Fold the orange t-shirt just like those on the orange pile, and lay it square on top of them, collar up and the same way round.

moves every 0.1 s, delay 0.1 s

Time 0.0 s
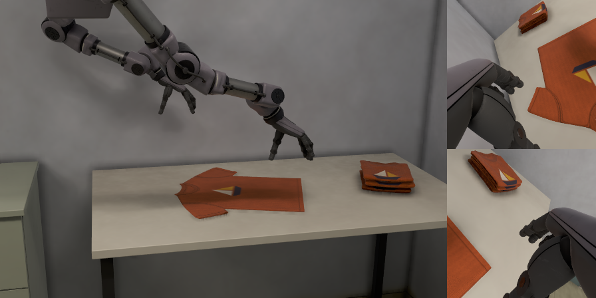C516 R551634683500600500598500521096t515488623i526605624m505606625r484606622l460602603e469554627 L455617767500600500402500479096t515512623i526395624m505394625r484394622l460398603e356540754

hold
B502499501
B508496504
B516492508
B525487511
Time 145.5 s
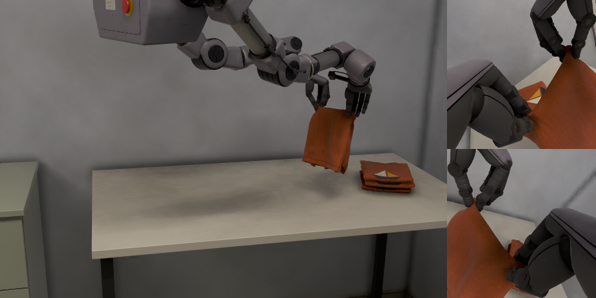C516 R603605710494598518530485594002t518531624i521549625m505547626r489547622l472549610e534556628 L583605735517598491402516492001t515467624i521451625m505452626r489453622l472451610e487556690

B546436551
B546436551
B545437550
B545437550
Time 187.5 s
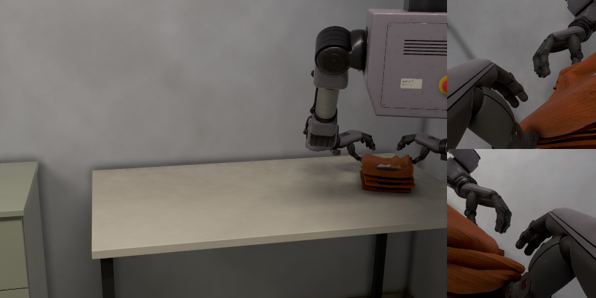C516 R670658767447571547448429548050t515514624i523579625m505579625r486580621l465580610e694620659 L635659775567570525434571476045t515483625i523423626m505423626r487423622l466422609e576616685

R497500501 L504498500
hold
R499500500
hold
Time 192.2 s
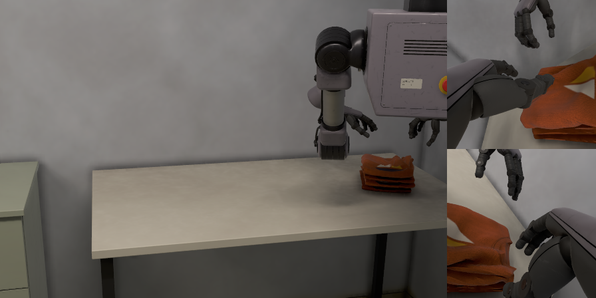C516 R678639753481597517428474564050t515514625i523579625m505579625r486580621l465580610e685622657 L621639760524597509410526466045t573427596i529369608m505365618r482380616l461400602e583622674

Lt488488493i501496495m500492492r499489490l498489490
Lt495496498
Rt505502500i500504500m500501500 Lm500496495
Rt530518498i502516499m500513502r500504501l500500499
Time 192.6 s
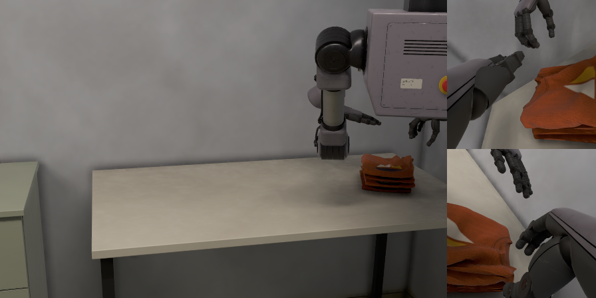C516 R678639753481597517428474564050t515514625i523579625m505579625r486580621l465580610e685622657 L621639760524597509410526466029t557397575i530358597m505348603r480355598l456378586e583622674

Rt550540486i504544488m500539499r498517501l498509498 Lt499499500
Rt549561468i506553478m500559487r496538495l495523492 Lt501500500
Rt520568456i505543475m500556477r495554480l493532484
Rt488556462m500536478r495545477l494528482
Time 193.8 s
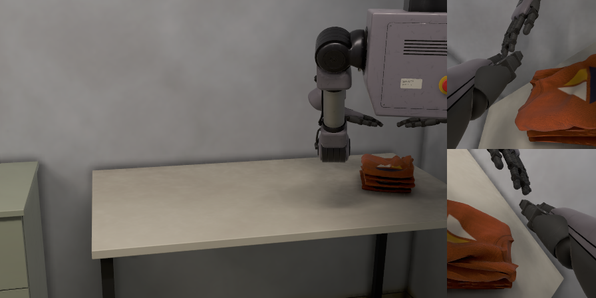C516 R679641751481597518428474564029t556604574i530643597m505654602r480644597l456622585e686622656 L622640756526596509409527468029t555396574i530357596m505347602r480355598l456378585e583624670

R506515492 L507513474501504497500
R507517492 L508516472500505496500
R506518493500501501500 L508517474500506497500
R505518495501501501500 L508519476501506497500
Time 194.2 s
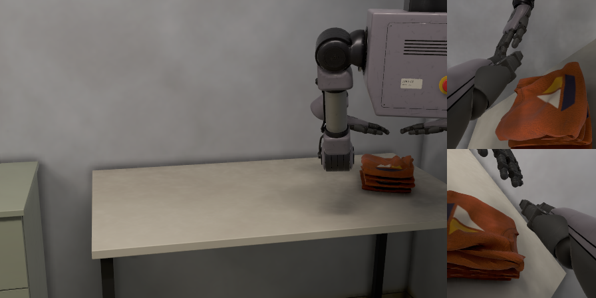C516 R682647748480596519429473565029t556604574i530643597m505654602r480644597l456622585e688625651 L625646744530595508409531474029t555396574i530357596m505347602r480355598l456378585e584628660

R505519495501501501500 L508521478501505496500
R503519496 L507523481500505496500
R502519498501501501500 L507524484500505497500
R502519499 L507524487501505497500
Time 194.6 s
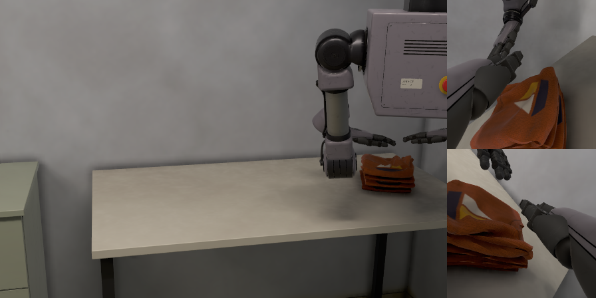C516 R684655746479596520430471565029t556604574i530643597m505654602r480644597l456622585e690626646 L628654735536593507409536482029t555396574i530357596m505347602r480355598l456378585e584630651

R502519499501501500500 L506524490501505497500
R501518499 L505525492500505498500
R500517500 L505524494500504498500
R501515500500501501500 L506523496500503498500
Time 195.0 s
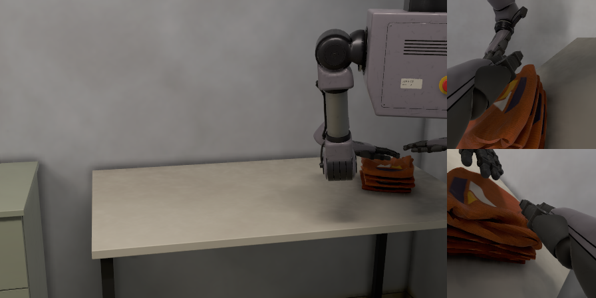C516 R684663746479595521431470566029t556604574i530643597m505654602r480644597l456622585e691627645 L631665730540592504409540489029t555396574i530357596m505347602r480355598l456378585e583630648

R501513500 L505521497500503498500
R500509499 L503515499
R500504500501500500500 L501507500
hold
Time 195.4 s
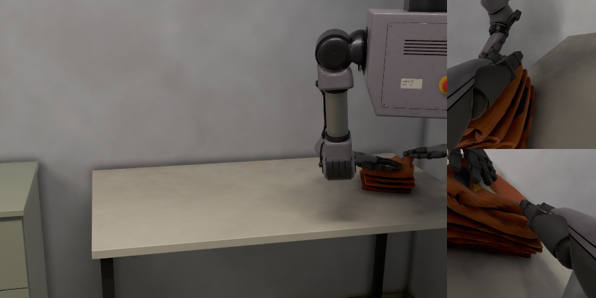C516 R684668746478595521432469567029t556604574i530643597m505654602r480644597l456622585e691627644 L633673728542591503410542493029t555396574i530357596m505347602r480355598l456378585e583630649

hold
hold
R499501500 L500500500
L500502500
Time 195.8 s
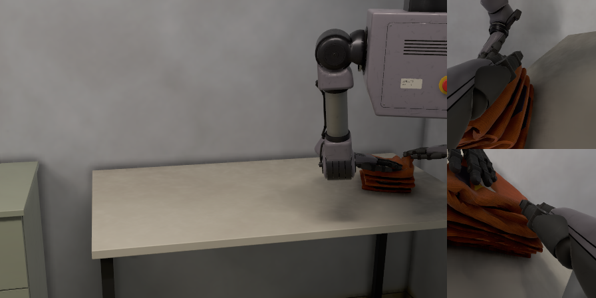C516 R685669746478595522432469566029t556604574i530643597m505654602r480644597l456622585e691627644 L633673728542591503410542493029t555396574i530357596m505347602r480355598l456378585e583630649

R500502500 L500503500
R500502500 L500503501
R500502500 L500503501
R500502500 L500503500
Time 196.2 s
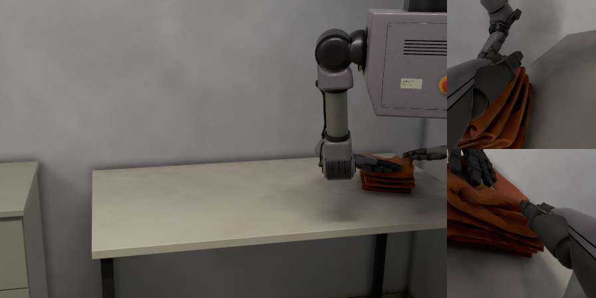C516 R684669746478595522432469566029t556604574i530643597m505654602r480644597l456622585e691627644 L633675729542591503410542493029t555396574i530357596m505347602r480355598l456378585e583630650

R500502500 L500503500
R500502500 L500503500
R500502500 L500503501
R500502500 L500503500
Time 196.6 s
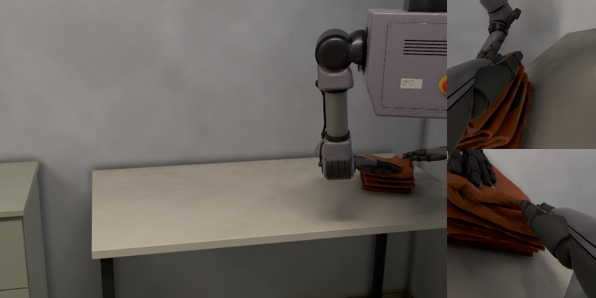C516 R684670746478595522432469566029t556604574i530643597m505654602r480644597l456622585e691627644 L633676729542591503410542493029t555396574i530357596m505347602r480355598l456378585e583630650

R500502500 L500503500
R500502500 L500503500
R500502500 L500503501
R500502500 L500503501
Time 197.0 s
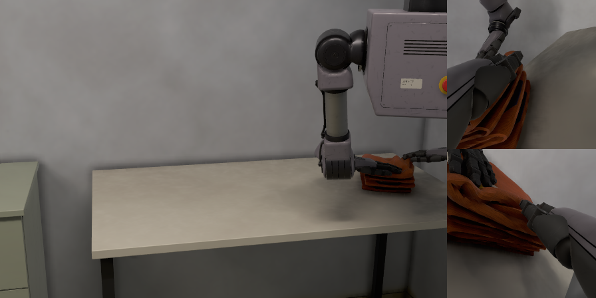C516 R684671746478595522432469566029t556604574i530643597m505654602r480644597l456622585e691627644 L634677729542591503410542493029t555396574i530357596m505347602r480355598l456378585e583630650

R500502500 L500503500i500500501
R500502500499501500500 L500503500
R500502500 L500504500
R500503500 L500504500
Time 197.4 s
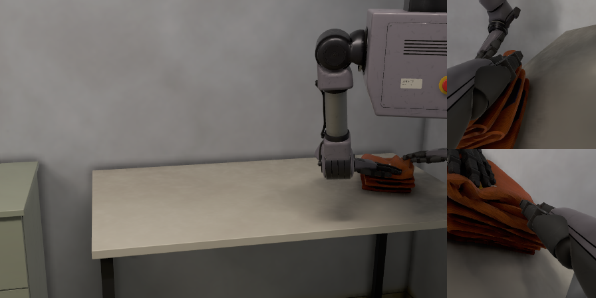C516 R684672746478595522433469567029t556604574i530643597m505654602r480644597l456622585e691627644 L634678729542591503410542493030t555396574i530356596m505346601r480355598l456378585e583630651

L500503500
R500502500 L500503500m500501502r500500499
R500502500 L500504501500501501500
R500500500 L500500500500500500500m500502503
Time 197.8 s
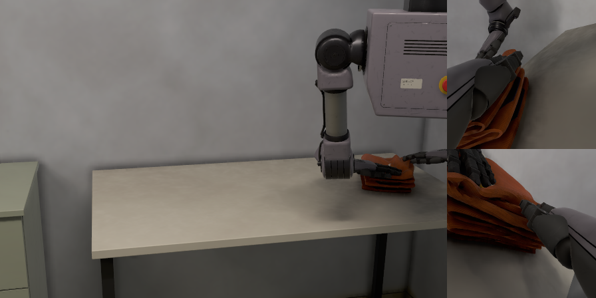C516 R684673746478595522433469567029t556604574i530643597m505654602r480644597l456622585e691627644 L634679729543590503410543493031t555396574i530356596m505345600r480355598l456378585e582630651

Li500502502m500503503r500501499
Lr500501499
Lm500502502r500500498
Lr500500497
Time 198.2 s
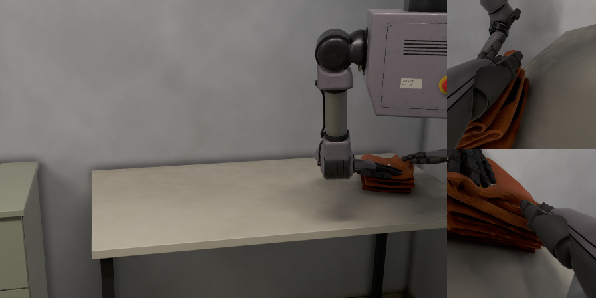C516 R684673746478595522433469567029t556604574i530643597m505654602r480644597l456622585e691627644 L634679729544590503410544493030t555396574i530357597m505347602r480357600l456378585e582630651

Lr500499496
Lr500497492
Li500501502
Lr500499500
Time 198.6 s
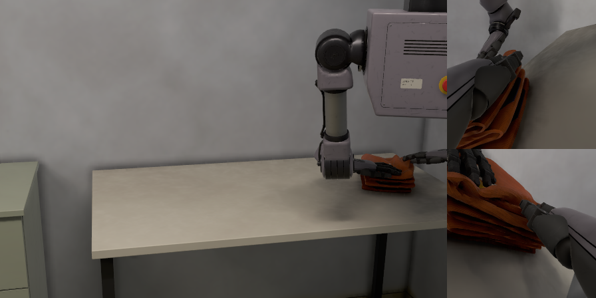C516 R684673746478595522433469567029t556604574i530643597m505654602r480644597l456622585e691627644 L634679729543590503410544493030t555396574i530357597m505346602r480355594l456378585e582630651

L500501500500500501500r500501504
Li500501501
Li500500499r500502504
Lr500501502
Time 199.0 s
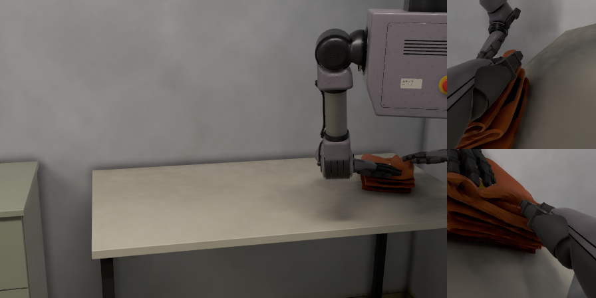C516 R684673746478595522433469567029t556604574i530643597m505654602r480644597l456622585e691627644 L634679729543590503410543493030t555396574i530357597m505346602r480355596l456378585e582630651

Li500502501l500501501
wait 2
Li500501502
Lm500503503
hold
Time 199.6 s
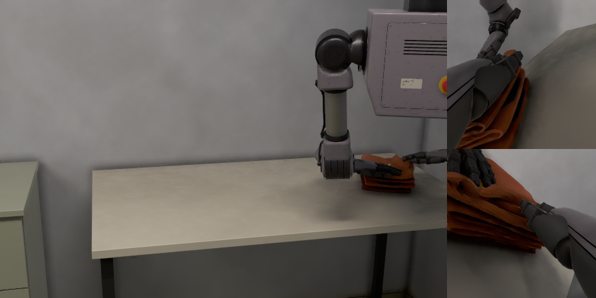C516 R684673746478595522433469567029t556604574i530643597m505654602r480644597l456622585e691627644 L634679729543590503410543493030t555396574i530357596m505346602r480355597l456378586e582630651

hold
hold
R500502500
R500503500 L499501500500500502500m500502502
R500503500
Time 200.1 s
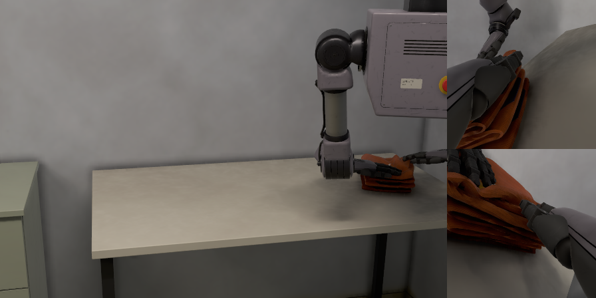C516 R684673746478595522433469567029t556604574i530643597m505654602r480644597l456622585e691627644 L634679729543590503410543493029t555396574i530357597m505347602r480355597l456378586e582630651

R500502500
R500503500m500499501
R500503500 Ll500500499
R500503500 Lm500502503
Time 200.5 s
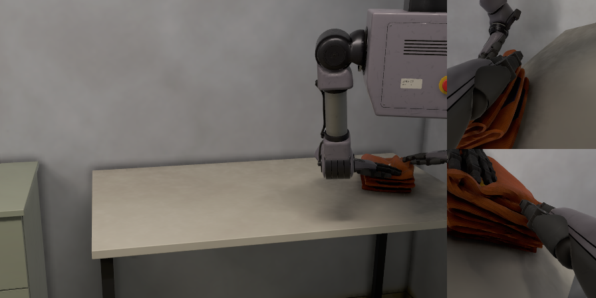C516 R684674746478595522433469567029t556604574i530643597m505654601r480644597l456622585e691627645 L634679729542590504410543494030t555396574i530357597m505347602r480355597l456378586e582630651

R500503500
R500499500 L500500500500500500500
Ri500500501 Ll500500501
Rm500498502
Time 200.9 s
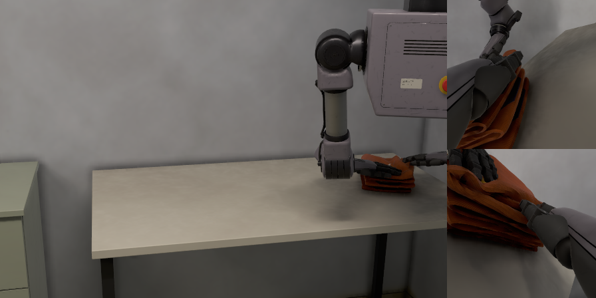C516 R684675746478595522433469567030t556604574i530643596m505654601r480644597l456622585e691627645 L634679729543590504410543494030t555396574i530357597m505347602r480355597l456378584e582630651

R499501499 Li500501501
hold
hold
hold
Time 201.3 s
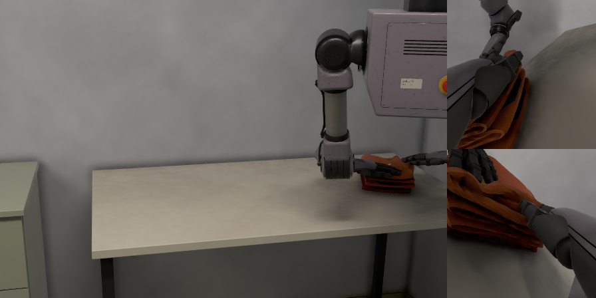C516 R684674746478595522433469567029t556604574i530643597m505653602r480644597l456622585e691627644 L634679729543590504410543494029t555396574i530357597m505347603r480355597l456378585e582630651

hold
R501500501500499500500 Lm500502501
R502500503500498500500m500500501
R503500504500498499500
R502500505500498499500m500499501
R502501505500497500500 Li500501500m500501502
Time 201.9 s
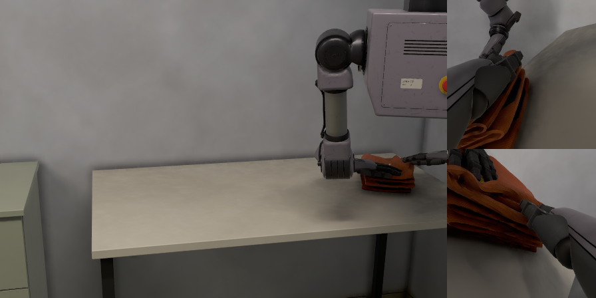C516 R685674747478595522431469566030t556604574i530643597m505654602r480644597l456622585e692626646 L634679729543590504410543494029t555396574i530357597m505347602r480355597l456378585e582630651

R503501505 Li500501500
R503500505500498500500 Li500500501m500501502
R502500505500497500500 Li500500501
R503501506499497500500
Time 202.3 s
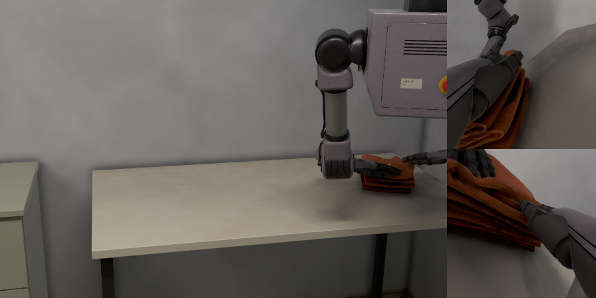C516 R686675749477595521429469563029t556604574i530643597m505653602r480644597l456622585e693625649 L634679729543590504410543494030t555396574i530357596m505347602r480355597l456378585e582630651

R504500506499498500500
R503500505500498500500m500500499 Li500501500
R503500505500497500500 Li500501500
R503501505i500500499 Li500501499
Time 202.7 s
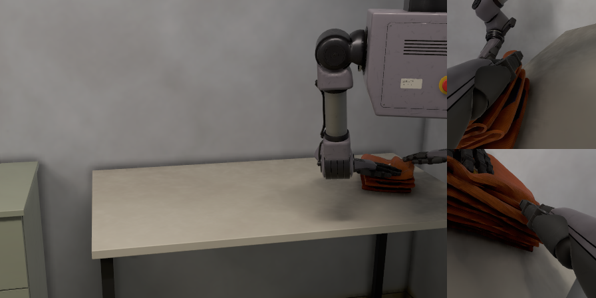C516 R687675751476595520426469560029t556604574i530643597m505653602r480644597l456622585e695622654 L634679729543590504410543494029t555396574i530359599m505347602r480355597l456378585e582630651

R503500505500498499500m500501500 Li500500499m500501501
R502501504500498500500m500500501 Li500500498
R502500504500498500500m500500501 Li500497493
R502500503i500500501 Li500499496
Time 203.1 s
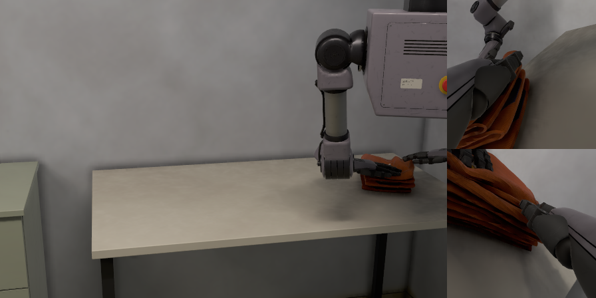C516 R688675753475595519424469557030t556604574i530643596m505654601r480644597l456622585e697620658 L634679729543590504410544494028t555396574i530359600m505347602r480355597l456378585e582630651

Li500497492
Ri500499502 Li500498495
Li500496495m500501501
Li500497499
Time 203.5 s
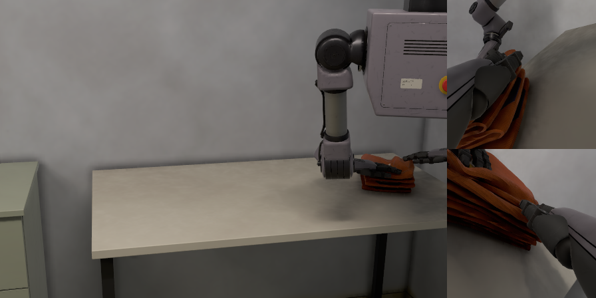C516 R689675754475595519424469557030t556604574i530644596m505653602r480644597l456622585e697619659 L634679729543590504410543494030t555396574i531356592m505347602r480355597l456378585e582630651

Li500502505
Li499504507
R500498500 L500495500i500503505
R500494500 L500488500500499501500i500501502
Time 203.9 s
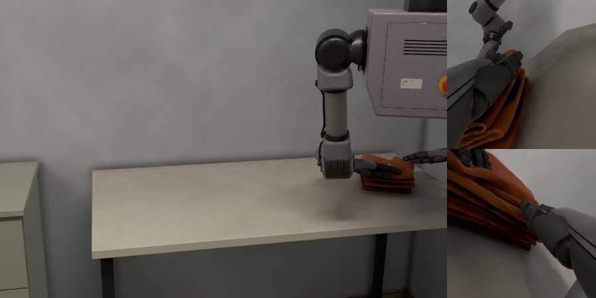C516 R689675754475595519424469557030t556604574i530644597m505653602r480644597l456622585e697619659 L634679729543590504410543494030t555396574i531355594m505347602r480355597l456378585e582630651

R500490500i500499501 L500482500499499502500i500501501
R500488499500501500500 L500480500m500499500
R500486500 L499478500499499501500m500499499
R499486500500501500500i500501499 L497478500499498502500
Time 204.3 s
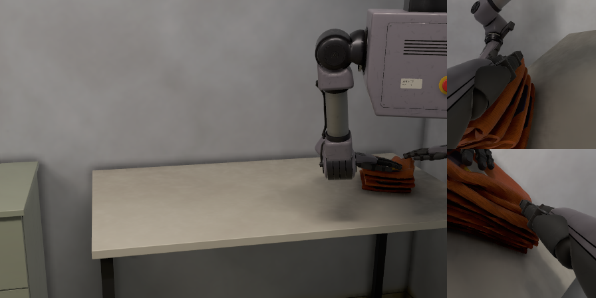C516 R689671754476595519424469557029t556604574i530642598m505653602r480644597l456622585e697620658 L634672729541591504409541493029t555396574i530357597m505347603r480355598l456378585e584630650

R499485500500501500500 L496479503499496502500
R499485499499502500500 L494480507500495502500
R498484499499502500500 L490481511500494502500
R496484499500502499500 L487481515500494503500
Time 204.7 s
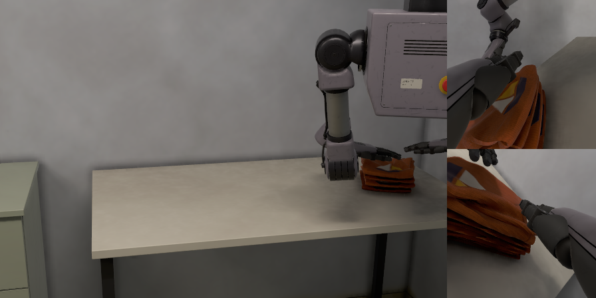C516 R689665753476595519425470559030t556604574i530643597m505653602r480644597l456622585e696621656 L632663731539592505409539488030t555396574i530357597m505347602r480355598l456378585e585630648

R495484499500502499500 L486482519499494503500
R494484499499503500500 L486483521499494502500
R494484499499503500500 L489485522500493502500
R492485498 L492486522500493503500
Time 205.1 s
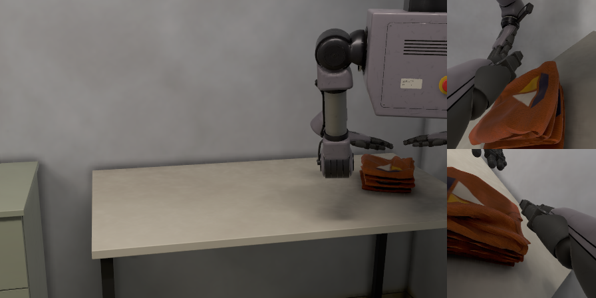C516 R687658753478596519427471562030t556604574i530643597m505653602r480644597l456622585e694622654 L626655738535594507409535479030t555396574i530357597m505347602r480355598l456378585e582630653

R491486498500502499500 L495487522500493503500
R491486498500503499500 L495488521499494503500
R490487498499502500500 L496489520499494502500
R490488498499502500500 L497490521500494502500
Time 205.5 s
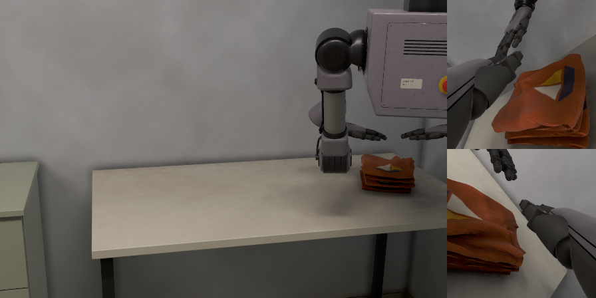C516 R683652752479596520429471564030t556604574i530643597m505653602r480644597l456622585e690623653 L623650747530595510410531470030t555396574i530357597m505347602r480355598l456378585e582628660

R491489499 L498492520500495502500
R490490498500502500500 L499493518499495502500
R491492498 L499494517499495502500
R493494498499501499500 L500495515500496502500
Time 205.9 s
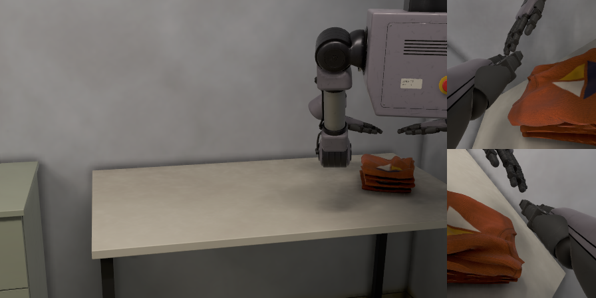C516 R679647751480596520431472566030t556604574i530643597m505653602r480644597l456622585e685624653 L622646756526596511412529462030t555396574i530357597m505347602r480355598l456378585e583625666

R495495498499501499500 L500497510
hold
hold
L500500500
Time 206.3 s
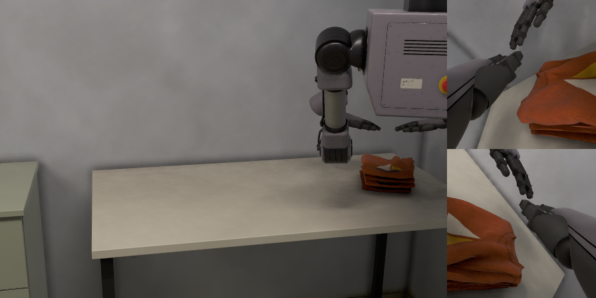C516 R677645751481596519432473568030t556604574i530643597m505653602r480644597l456622585e682624653 L622645760524596511413527459030t555396574i530357597m505347602r480355598l456378585e584624670

hold
R498502501501501501500 L501502501500499499500
R495506501502501502500 L503507500501498498500
R492510500502502502500 L504511500502498498500
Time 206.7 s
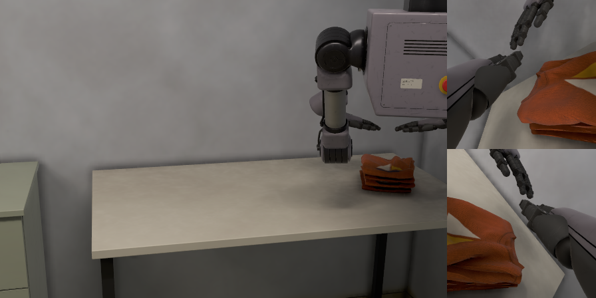C516 R677645751481596520432472568030t556604574i530643597m505653602r480644597l456622585e682624652 L622645761525596512413527458030t555396574i530357597m505347602r480355598l456378585e584624669

R491512500503503502500 L505513500502497497500
R491515500503503503500 L505514501502497496500
R491517500503503503500 L506517500502496496500
R492518500504504503500 L505518500503496496500
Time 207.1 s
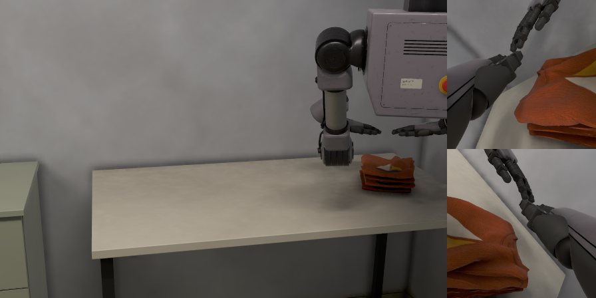C516 R673650751478595524436467569030t556604574i530643597m505653602r480644597l456622585e679626649 L624650761528595515416532456030t555396574i530357597m505347602r480355598l456378585e585625666

R492520500504504503500 L505520500503496496500
R494522499504504503500 L503522500503496496500
R496522500504504503500 L503522500503496495500
R497522500504503503500 L502522500502497496500
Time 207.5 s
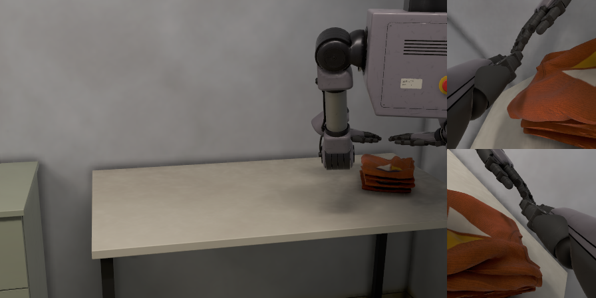C516 R670658751475592530441461571030t556604574i530643597m505653602r480644597l456622585e677627644 L626659761533592521421539452030t555396574i530357597m505347602r480355598l456378585e584627662

R498522499503503502500 L501521500502498497500
R500521500 L500521500501498498500
R500521500 L499521500
R500519500500500501500 L500519500
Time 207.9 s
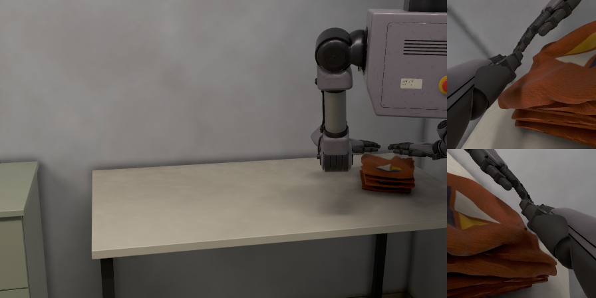C516 R669668752474590535445456571030t556604574i530643597m505653602r480644597l456622585e677628642 L627668761537590524425544450030t555396574i530357597m505347602r480355598l456378585e583628660

R500516500 L500515500
R501511500 L500510500
R500504500 L500504500
hold
